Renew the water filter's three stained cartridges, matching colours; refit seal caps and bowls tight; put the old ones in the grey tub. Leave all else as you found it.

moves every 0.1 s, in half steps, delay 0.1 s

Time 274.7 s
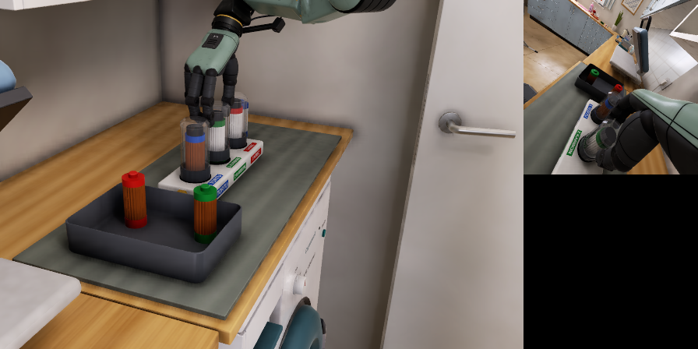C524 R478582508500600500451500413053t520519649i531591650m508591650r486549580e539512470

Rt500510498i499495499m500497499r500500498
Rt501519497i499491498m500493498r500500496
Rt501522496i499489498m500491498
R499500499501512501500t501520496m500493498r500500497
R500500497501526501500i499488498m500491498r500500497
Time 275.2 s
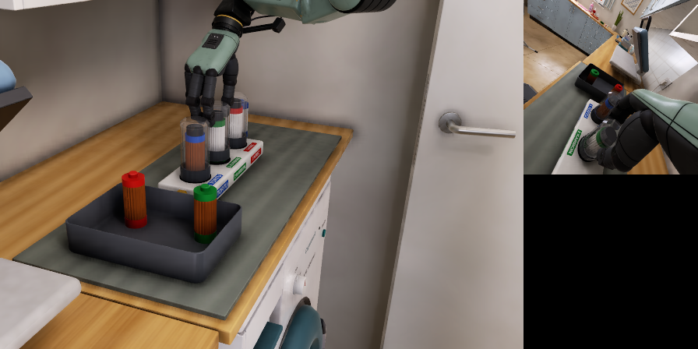C524 R478582508500600499451500413048t520522649i531590650m508589649r486549576e539512470

R500500497500540500500t501518497i499489498m500493498r500500497
R499500499500550500500t502516498i499491499m500494499r500501497
R500500500500556500500t503514498i499493499m500495499r500501497
R500500500500562500500t503512498i499494499m500496499r500501497
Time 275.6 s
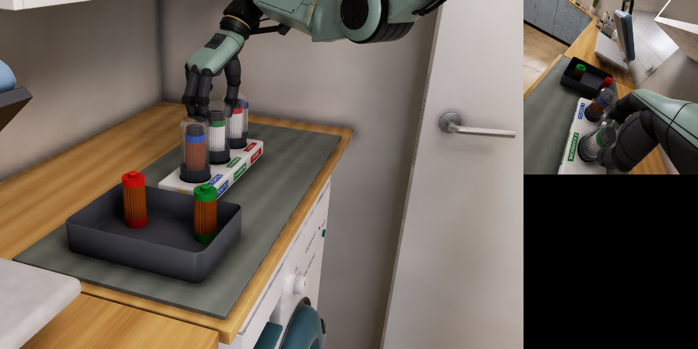C524 R478582508500600500425500433048t518521649i532589650m508588649r486550572e548529461

R500502497500570500500t503510499i499495500m500497500r500501497
R500502497501576501500t502508499i499496500m500498500r500501497
R500500497501578501500r500501498
R500502497500578500500t502507499i499497499m500499499r500501500
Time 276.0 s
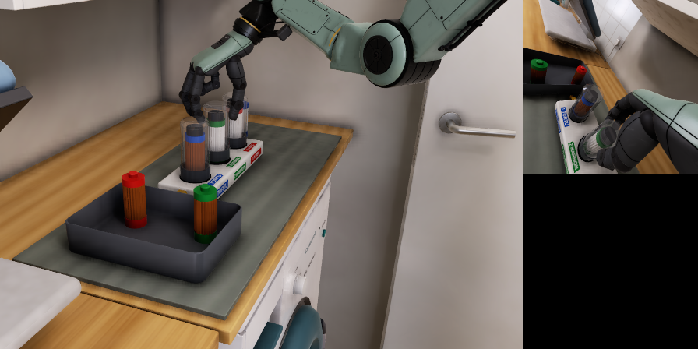C524 R478582508500600500403500474049t519520649i531589650m508589650r486551569e555539452

R497502497500576500500t503506499r500500502
R497500497500574500500t503506500m500499500r500499503
R499500496501570499500t504510499i500496500m500498500
R497500497501568499500t504516498i499494499m499495499
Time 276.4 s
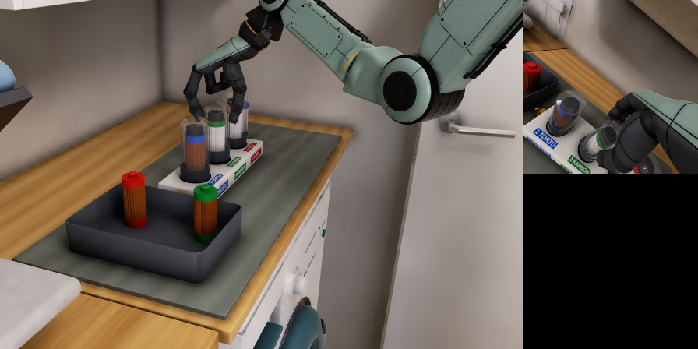C524 R478582508500600499405500532050t519519648i531589650m508589649r486551570e560548439

R497500497503568500500t504518498i499492499m499494499r500501499
R497500497503568500500t504516498r500501498
R496500499501566499500t504514498i500493499m500496499r500501497
R496500499500566497500t504510499i500495499m501497499
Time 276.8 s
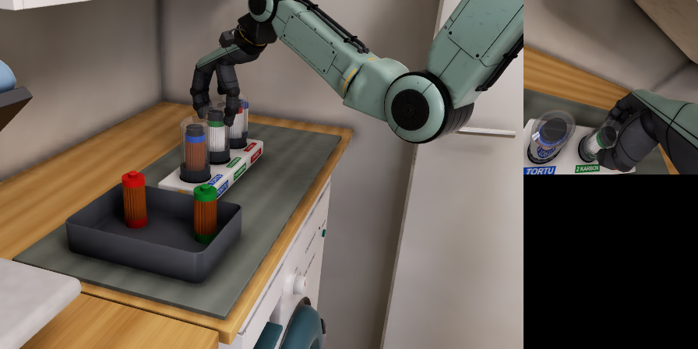C524 R479582508499600500434500575049t519521649i531589650m507589650r486551570e560551431

R496500499501568499500t504508499i500496499m501498499
R496500499501570499500t504506499m500499499r500500501
R494500497500574497500i499497500r500499502
R493500498500576497500t504509499i499495499m500497499
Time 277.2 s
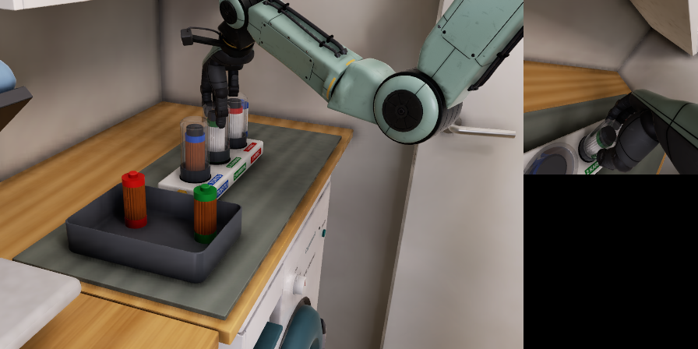C524 R479582508499600500479500598050t519521649i531590650m508589649r486552568e555550429

R494500500500576497500t505514498i499492499m500494499
R494498500500578497500t505518497i499490498m500492498r500500499
R494498500500570497500
R494500500500552497500i499491499m500493499r500501498
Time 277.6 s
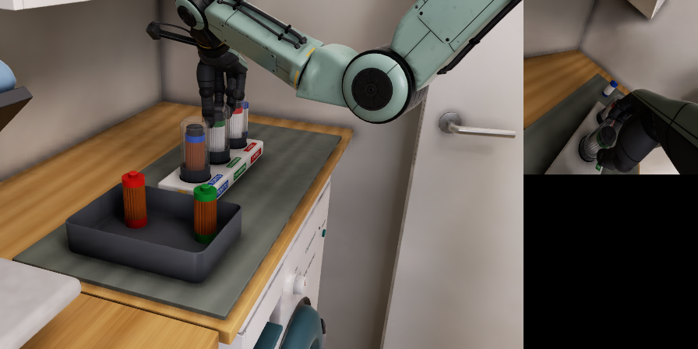C524 R479582508499600500537500593049t519521648i531590650m507589649r486551569e542543432

R496498501500532497500t505516498m500494499
R496498501499514499500t505515498
Rt505513499i499492499
Rt504511499i499493499m501495499
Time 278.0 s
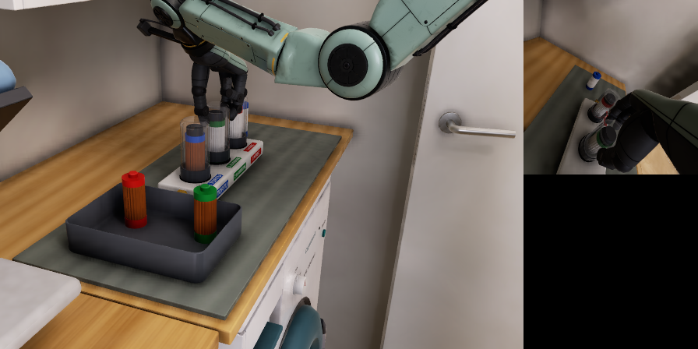C524 R479582508500600500561500580049t519522648i531590650m507589649r486552567e535537435

Rt504509499i499494499m501496499
R499500501500500500500
Ri500494499
hold
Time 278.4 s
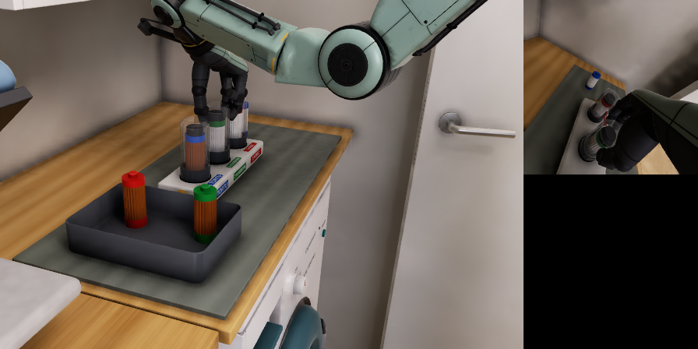C524 R479582508500600500561500579049t520521649i530590650m508589649r486552567e535537435

hold
R496500501499498499500t502506500i499497500m500498500
R493500501499494499500t500501500i500499500m500499500
R493500501500492500500t500499500i500501500m500501500
R496500501500488500500
R497500500500476500500t501499500i500501500m500501500
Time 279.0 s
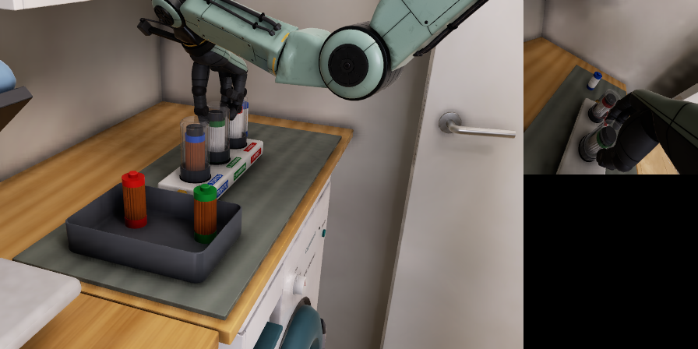C524 R478582508500600500559500581052t519520649i531591650m507590650r486552567e536538435

R497502500500464500500i500501500
R500502500500444500500t500496500i500504500m500503500
R501500499500428500500i500505500m501506500r500498505
R501500499500422500500r500497508
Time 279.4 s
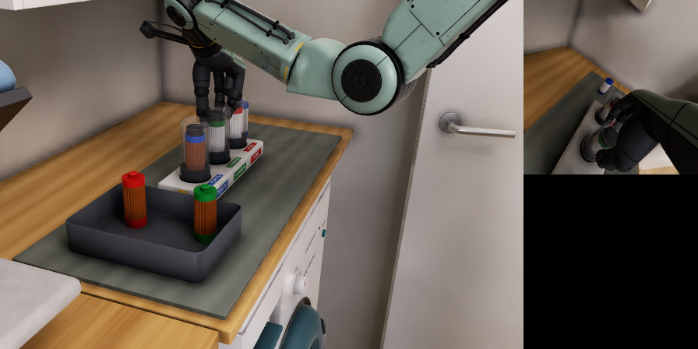C524 R478582508500600500534500594055t520518649i531593650m507593650r486552567e542543432

R500500500500424500500m501502500r500497508
R501500501500428500500r500499506
R501500501501430501500r500500504
R501502501500430503500r500500503
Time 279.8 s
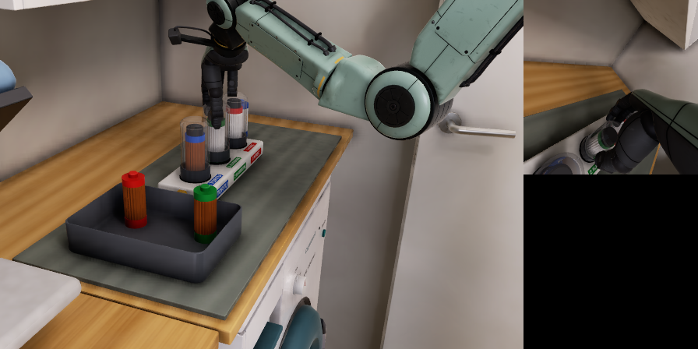C524 R478582508501600500477500597062t520516649i531597650m509597650r486548577e554550429

R503502500499430501500
R501500501499432501500
R500500500499432501500
R500500500499432501500
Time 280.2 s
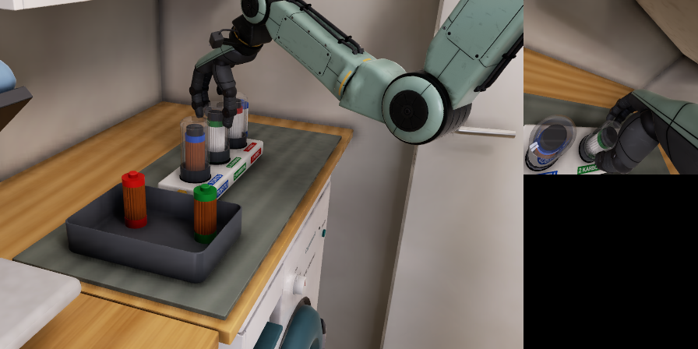C524 R478582508500600500427500568062t520516649i531597650m509597650r486548579e560551433

R500500500500430500500
R501500501500430500500
R501500501497428500500
R501502501497426500500
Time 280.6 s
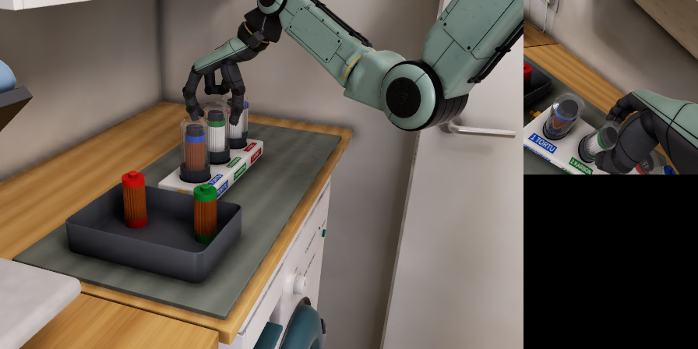C524 R478582508500600501404500528062t520516649i531597650m509597650r486548580e560548439

R499500501497424500500
R500500500497424500500
R500498500497424500500
R500498500499426499500
